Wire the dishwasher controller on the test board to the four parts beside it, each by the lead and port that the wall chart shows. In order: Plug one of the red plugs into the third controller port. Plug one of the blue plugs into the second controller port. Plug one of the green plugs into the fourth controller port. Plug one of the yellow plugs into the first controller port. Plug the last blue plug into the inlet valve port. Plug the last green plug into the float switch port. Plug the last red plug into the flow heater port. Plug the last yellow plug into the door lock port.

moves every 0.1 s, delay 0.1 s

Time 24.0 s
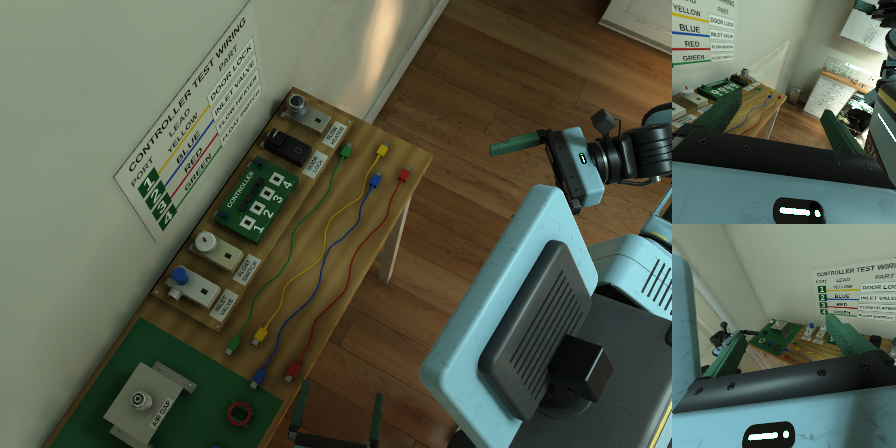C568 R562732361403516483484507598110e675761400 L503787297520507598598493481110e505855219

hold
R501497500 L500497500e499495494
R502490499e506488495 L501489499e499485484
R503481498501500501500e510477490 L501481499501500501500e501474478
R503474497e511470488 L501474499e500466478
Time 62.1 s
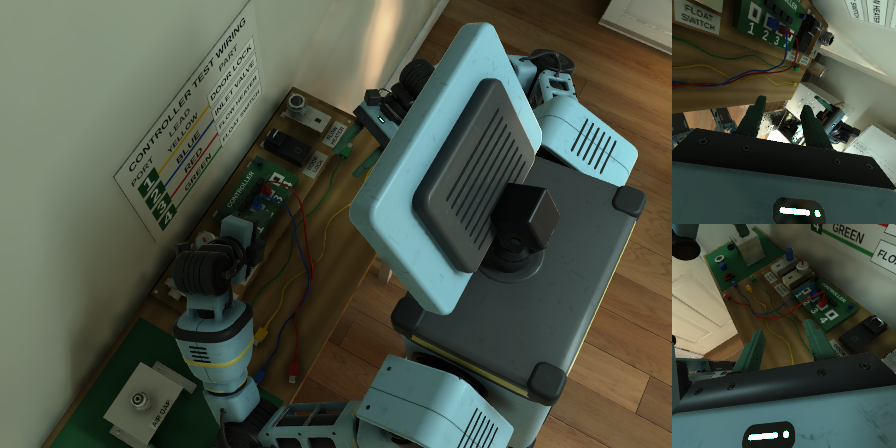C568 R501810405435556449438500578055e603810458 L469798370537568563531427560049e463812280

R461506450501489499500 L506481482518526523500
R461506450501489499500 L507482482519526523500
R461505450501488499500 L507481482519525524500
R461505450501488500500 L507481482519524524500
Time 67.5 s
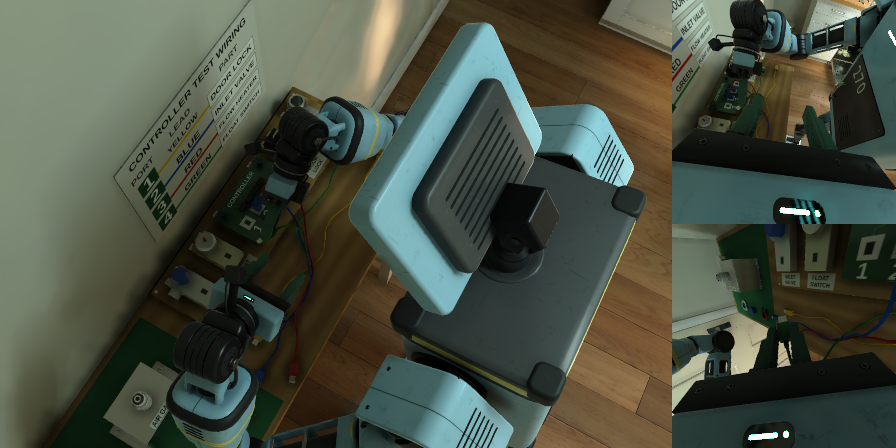C568 R470812380466571438538571560017e549817434 L480767341543553573586500449056e461806265

R514495535491527476500e511500510
R514495535491527476500
R515495535491527476500
R515496536492527477500e516489523
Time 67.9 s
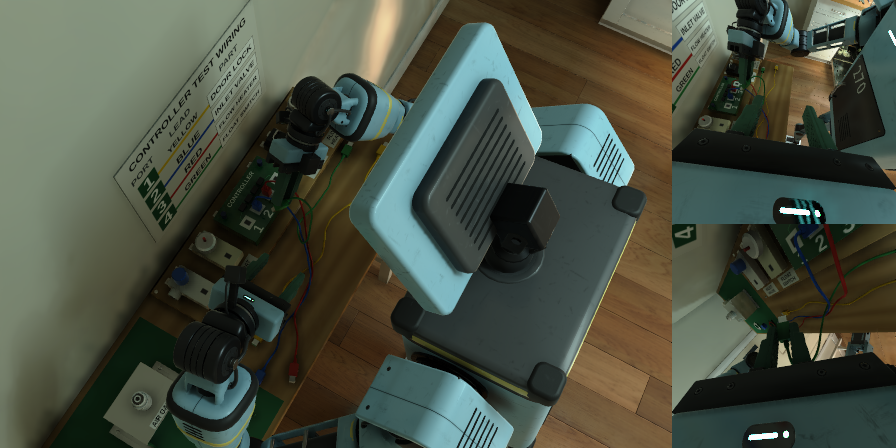C568 R476810395467574442579555527017e555816439 L480767341543553573586500449056e461806265

R516495537492527478500e518485527
R516494540492528478500e521482530 L500500500
R517495541492527479500e521484525
R516497544492526480500e522487521
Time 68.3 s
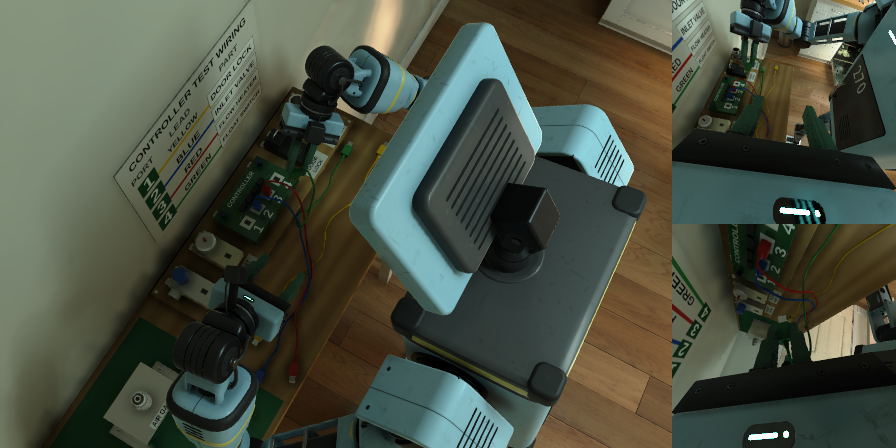C568 R482808409469578446595531490017e563809451 L480768341543553573586500449056e461806265

R514501546493525482500e524484521
R506517545494523484500e521489516
R496532540496519487500
R483546526497511492500
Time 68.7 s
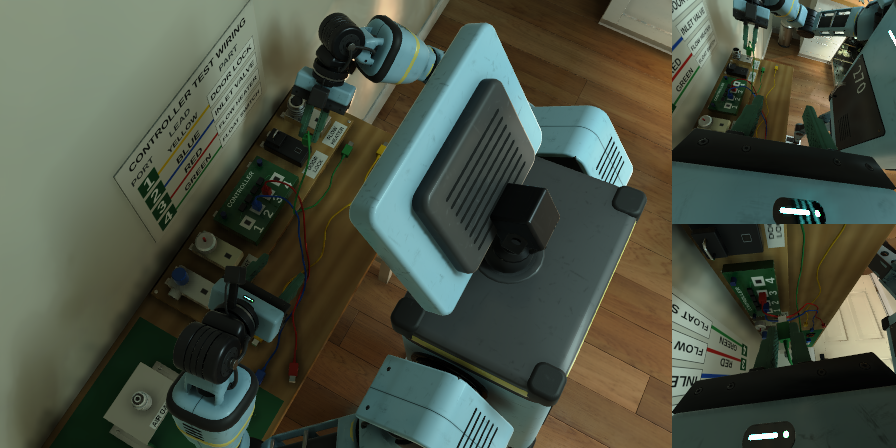C568 R486812428470580448589505455017e571805457 L480767341543553573586500449056e461806264

R474551511
R468543492
R468529478
R474514473
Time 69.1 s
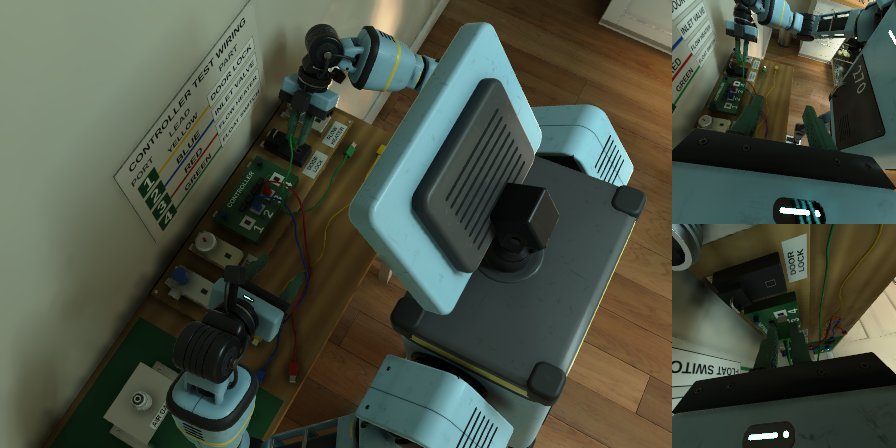C568 R475831431471580448586499449017e564810451 L479767341543553573586500449056e461806265

R481505476501500501500
R490500486
hold
hold
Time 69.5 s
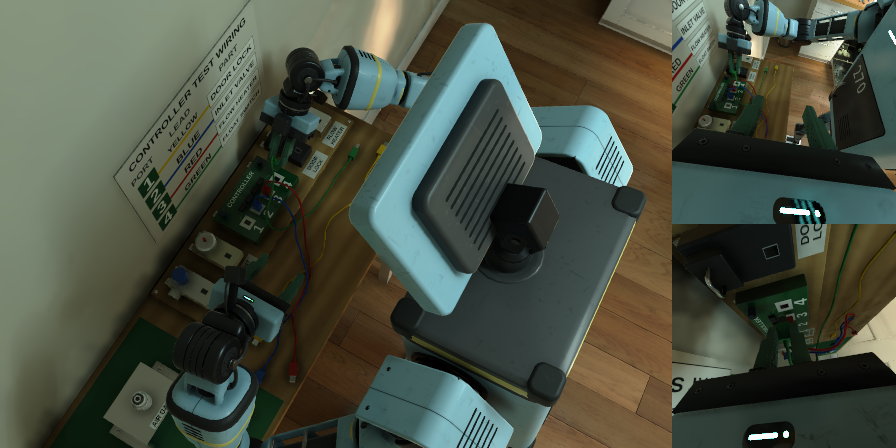C568 R469833423470581449586500449017e560810448 L480767341543553573586500449056e461806264

hold
hold
hold
hold
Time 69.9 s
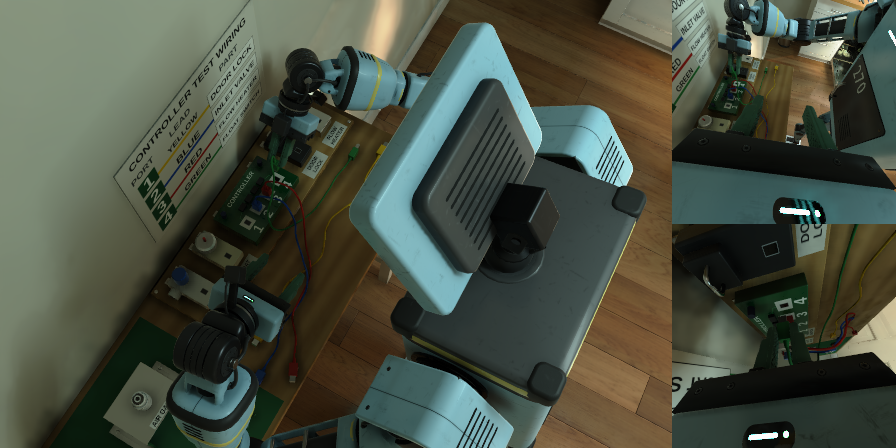C568 R469833423470581449586500449017e560810448 L480767341543553573586500449056e461806264

hold
R500503497
R499505494
R499507494
R500508496
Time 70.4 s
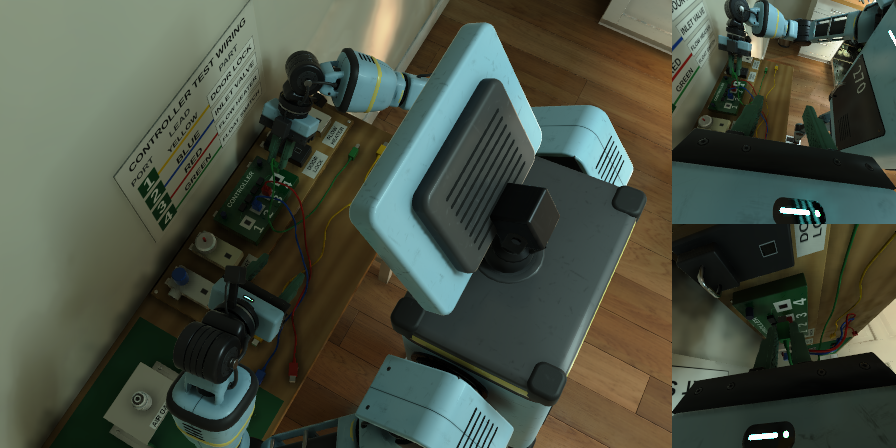C568 R468835421470581449586500449017e560811447 L480767341543553573586500449056e461806264

R500510498
R500510499
R500509500
R500508500
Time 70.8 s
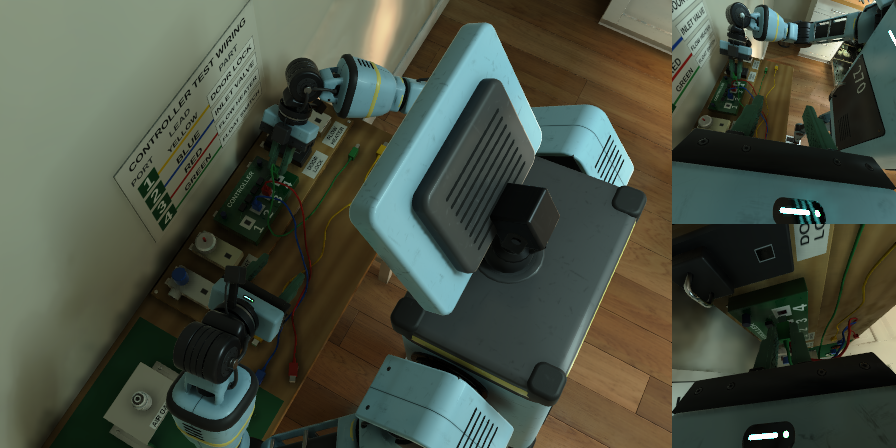C568 R468839420470581449586500449017e560813446 L480767341543553573586500449056e461806264

R500506500
R500506500
hold
hold
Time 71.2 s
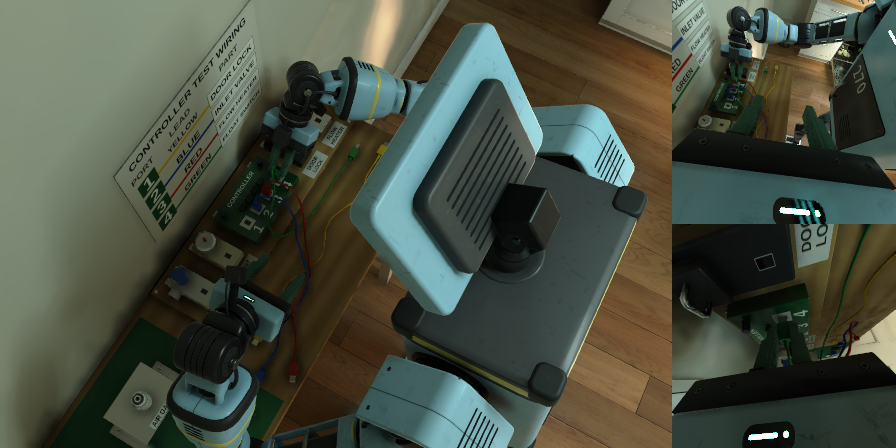C568 R469841420470580449586500449017e561814446 L480767341543553573586500449056e461806264

hold
hold
R500507500
R500512500
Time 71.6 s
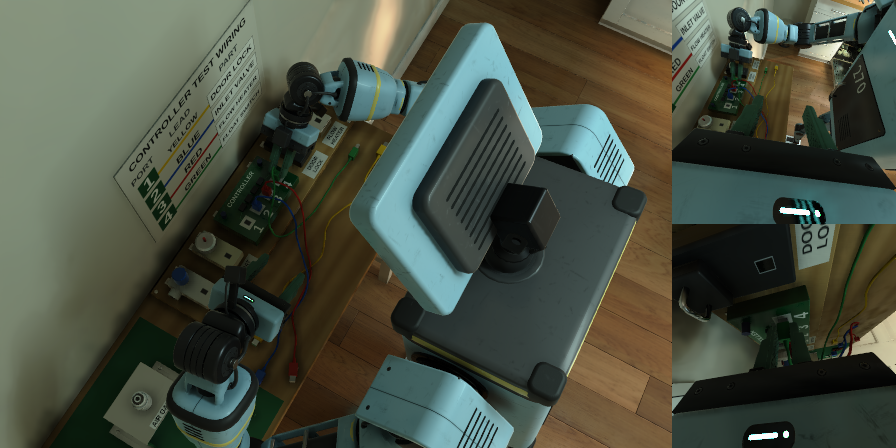C568 R469841420470580449586500450017e561814446 L480767341543553573586500449056e461806264

R500514500
R500515500
R500512500
hold
hold
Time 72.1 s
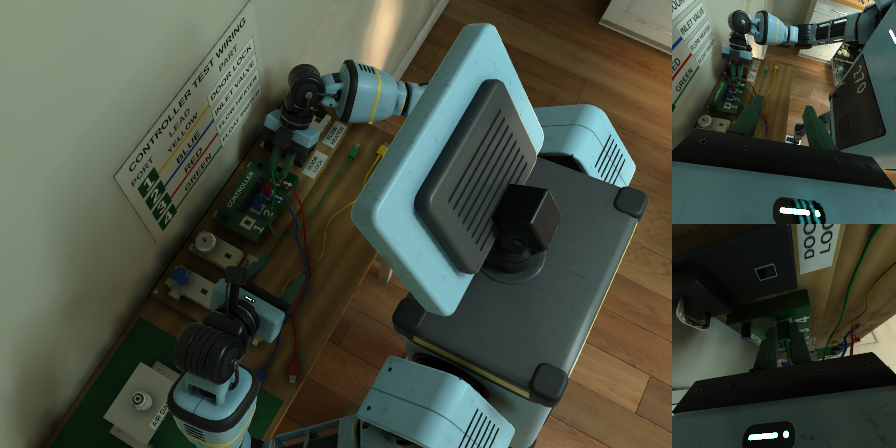C568 R469842420469580448586501450017e561814445 L480768341543553573586500449056e461806264

R500507500
R500503500
R500501500
R500500500
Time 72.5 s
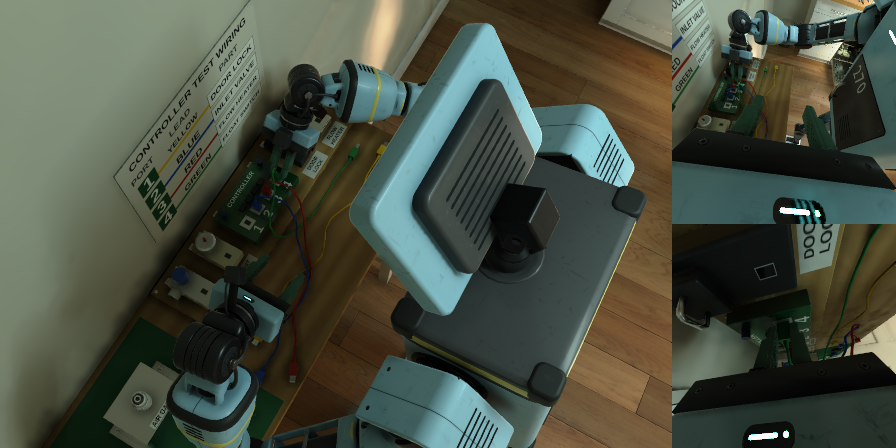C568 R469842420470580449586500450017e561814446 L479768341543553573586500449056e461806265

R500499500
hold
hold
R500500501500500500510
R500500501500500500517
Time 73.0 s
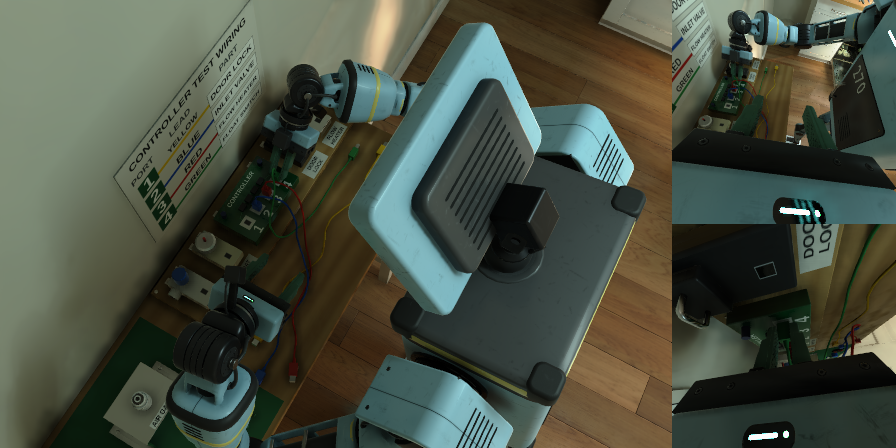C568 R468842420470581449586500449020e561814446 L480767341543553573586500449056e461806265

hold
hold
hold
R501499501
R505487507
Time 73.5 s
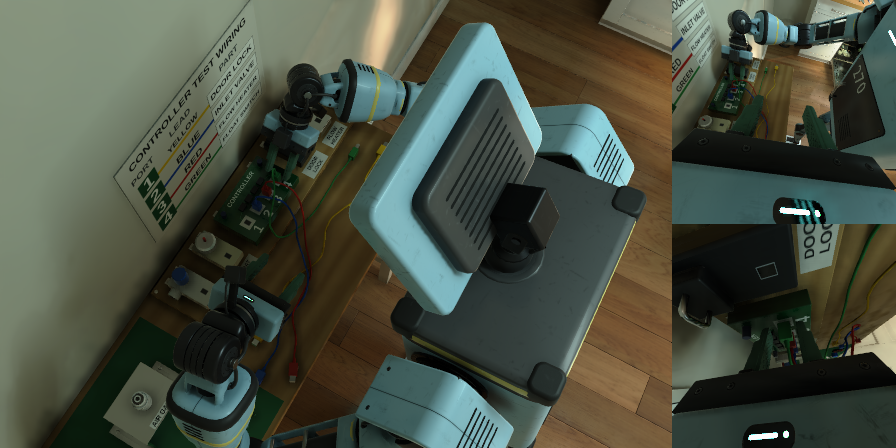C568 R469842420470581449586500449034e561814446 L480767341543553573586500449056e461806264

R510472514 L501501502
R516458517500499501500 L505506511
R522452515501496502505e511487515 L510513522
R525456508503487509500 L516520533499500500500
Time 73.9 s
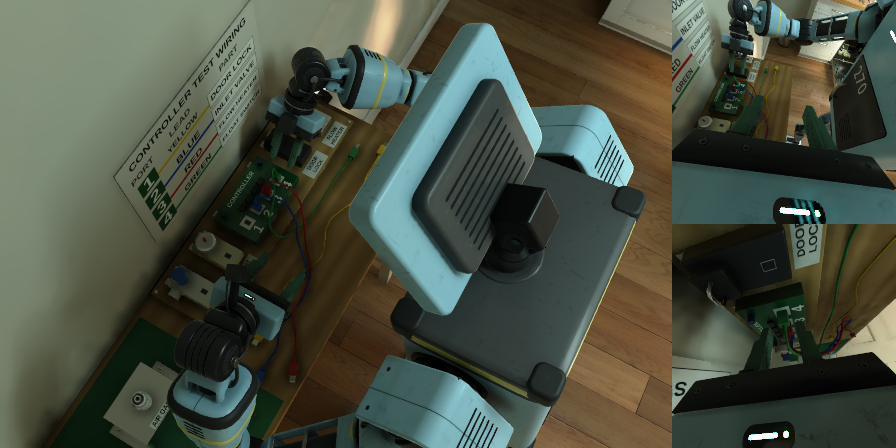C568 R474829426470581449587501450036e565809452 L481769344543553573586500449056e462807267

R526463501505477516500 L519525541
R526473499507472520500 L522528546499500500500
R526479502508470522505 L523529549
R525487507508470523500 L523529549499500501500e512516536
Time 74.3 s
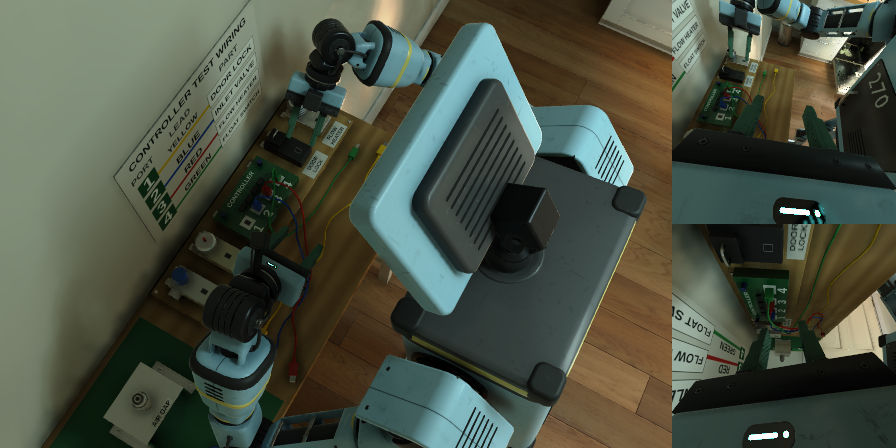C568 R487813428468577446594531488044e573807457 L491781365543554572586500449056e465813279

R524494512508471524500 L523529549499500501500
R522498514508471525500 L524530550499500501500
R521501515509471525505 L523530550499500501500
R519503515510472526500 L522529549499500501500
